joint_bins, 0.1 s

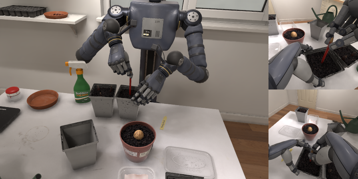R joints 53 26 -35 111 44 -89 64, 571 -61 217, 3 49 -87, 100 -5 0, 0, tips 15 38 124, 16 55 125, 6 44 70, -10 40 62, -21 40 55. L joints 38 14 -33 103 40 -71 53, 574 -27 133, -6 -67 -74, -100 9 0, 96, tips 16 12 122, 21 -107 124, 4 -108 124, -13 -102 121, -28 -101 104. Torso joints 588. Camera 1265 40 584, -84 -10 -53, -14 99 3

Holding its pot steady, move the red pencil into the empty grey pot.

137 126 130 126 133 120 129 0 128 128 128 128 128 128 128 128 127 128 128 127 128 128 127 128 128 128 128 128 128 128 236 128 128 128 128 128 128 128 128 128 128 128 128 128 128 128 128
